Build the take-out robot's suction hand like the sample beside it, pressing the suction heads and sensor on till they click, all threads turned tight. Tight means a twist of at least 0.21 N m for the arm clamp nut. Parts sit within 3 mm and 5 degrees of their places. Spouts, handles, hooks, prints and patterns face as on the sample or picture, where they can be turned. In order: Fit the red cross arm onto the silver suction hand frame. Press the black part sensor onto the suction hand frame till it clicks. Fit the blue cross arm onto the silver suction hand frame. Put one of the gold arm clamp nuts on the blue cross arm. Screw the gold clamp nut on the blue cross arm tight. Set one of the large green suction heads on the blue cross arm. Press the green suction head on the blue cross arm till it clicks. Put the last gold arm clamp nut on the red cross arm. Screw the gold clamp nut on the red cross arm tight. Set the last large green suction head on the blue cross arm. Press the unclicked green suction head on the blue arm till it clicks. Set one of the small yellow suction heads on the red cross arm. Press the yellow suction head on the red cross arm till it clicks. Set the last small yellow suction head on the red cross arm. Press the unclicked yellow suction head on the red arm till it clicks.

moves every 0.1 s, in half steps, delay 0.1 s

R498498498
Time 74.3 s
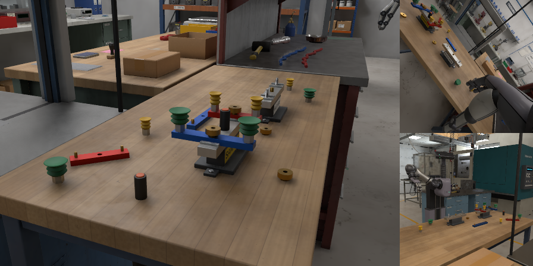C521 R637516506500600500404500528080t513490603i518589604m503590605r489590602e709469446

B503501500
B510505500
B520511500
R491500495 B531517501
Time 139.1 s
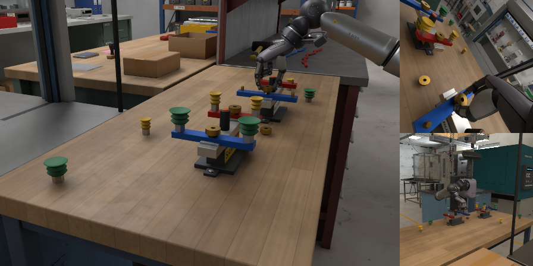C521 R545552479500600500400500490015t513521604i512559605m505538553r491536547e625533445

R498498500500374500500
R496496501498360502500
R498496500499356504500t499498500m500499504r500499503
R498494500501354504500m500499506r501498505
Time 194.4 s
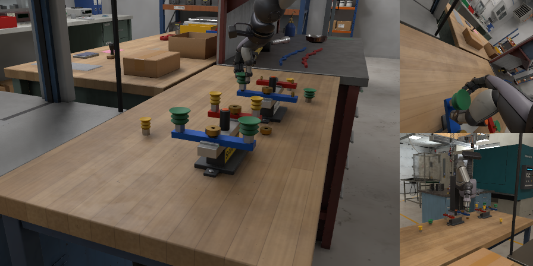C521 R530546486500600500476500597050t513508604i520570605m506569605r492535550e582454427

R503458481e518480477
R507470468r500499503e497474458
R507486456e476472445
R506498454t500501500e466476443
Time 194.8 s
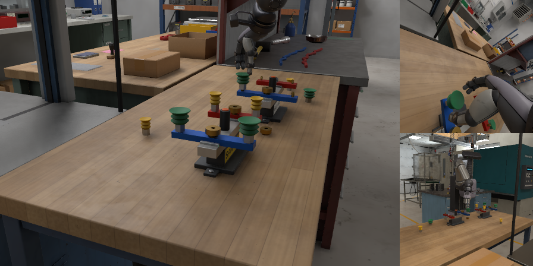C521 R531540482500600500476500597052t513506604i520571605m506571605r492534555e583450421

R506508464e466484457
R504514479
R502518489
R501520496
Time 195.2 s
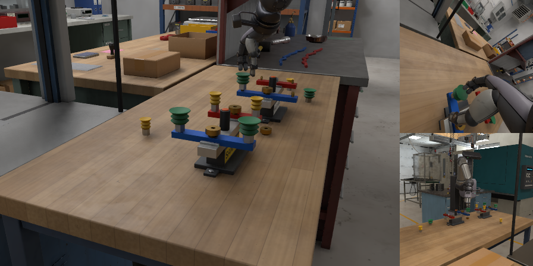C521 R531541478500600500476500597051t513507604i520571605m506571605r492534555e578448416

R499522496
R499524496
R499530496
R500534498m500500501
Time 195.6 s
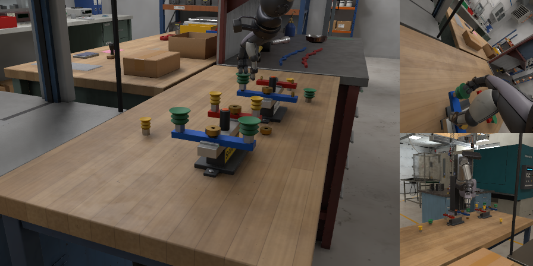C521 R531543478499600502476498597052t513507604i520572605m506572604r492534555e574449414

R502534498496500499500i500500501m500500502
hold
R502530498i500499501
Rm500500502
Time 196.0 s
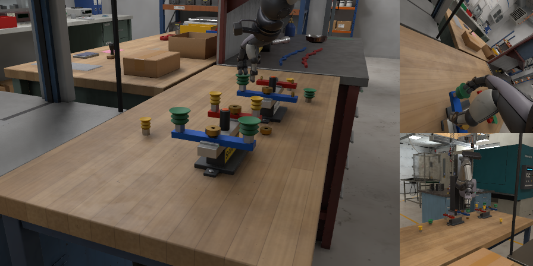C521 R531544478499600503476496597052t513507604i520572605m505572604r492534555e570449412

Ri500499500
hold
R500522500i500498500m500499502
R500508498
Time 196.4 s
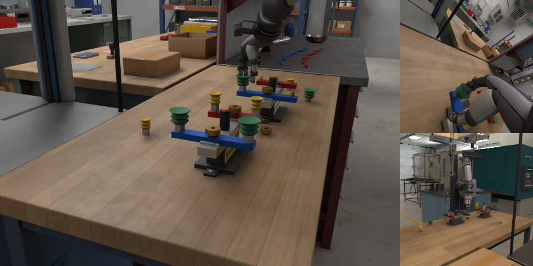C521 R531544478499600503476496597052t513507604i520572605m505571605r492534555e570449412

R500494498
R500486500m500500502
R498482502m500500502
R496482515
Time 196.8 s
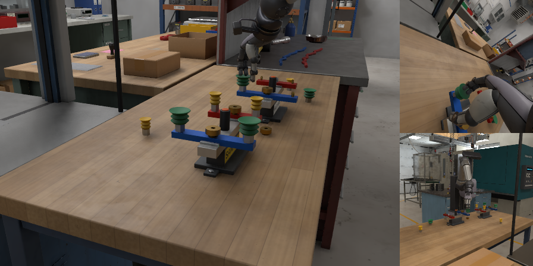C521 R531543478500600501476499597051t513507604i520570605m505571606r492534555e576449415

R492484526i500501500m500500499
R490494536
R490506538
R493522528e479518522
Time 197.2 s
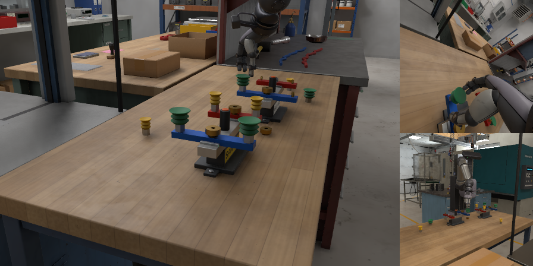C521 R530542483500600500476500597051t513507604i520571605m505571606r492534555e580451421

R496534515e465516510
R497534505e462514501
R498528500e467512500
R500518498
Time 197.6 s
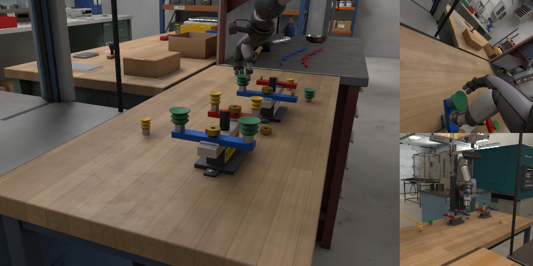C521 R529547485500600500476500597051t513507604i520571605m505571606r492534555e574453422

hold
hold
hold
hold
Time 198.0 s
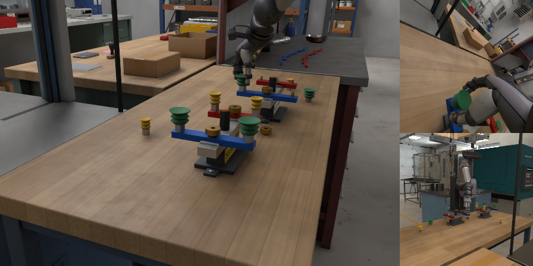C521 R530548485500600500476500597051t513507604i520571605m505571606r492534555e573453422

Rt500505500i500496500m500495499
Rt500513500i500488500m500488499
Rm500488500
Rt500511500i500488500m500488500
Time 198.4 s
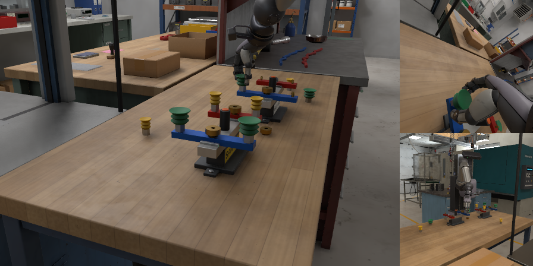C521 R530548485500600500476500597032t513517604i520562606m505562606r492534555e573453422

Rt500505500i500499500m500499500
Rt500503499i500498499m500499499
Rt500508498i499496499m500497498r500500498
R500498498t501511497i499493498m500494497
Rt501510498r500500497
Rt501512498i499492498m500492498
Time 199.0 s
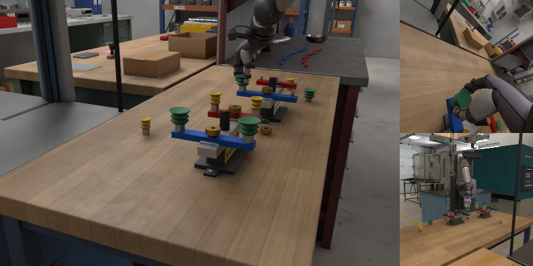C521 R530548485500600500476500597030t513518604i520561605m505561605r492534552e573453422

Rm500493499r500500498
Rr500500498
Ri499493499r500500498
hold
R502498498500498500500r500500498
R502498498500490500500
R502498498500484500500
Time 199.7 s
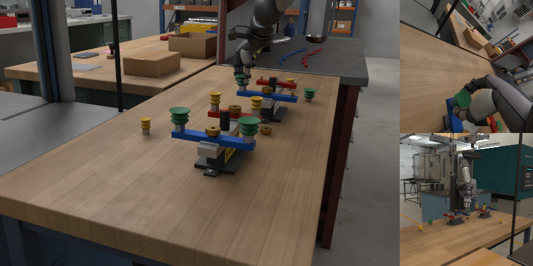C521 R530548485500600500475500597030t513518604i520561605m505560605r492534549e573453422

R499496496500484500500r500501498
R499494496
R499492496
hold
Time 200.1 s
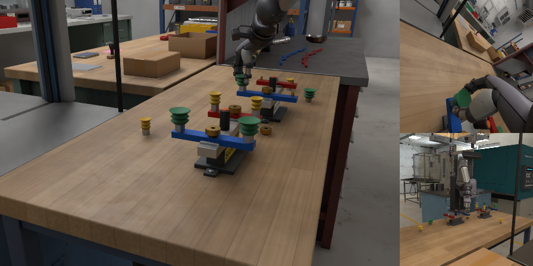C521 R530548485500600500468500595030t514518605i520561605m505560605r492535547e576453423

Rt499512497r500501499
hold
hold
R499496496t499506499i500496499m500497499
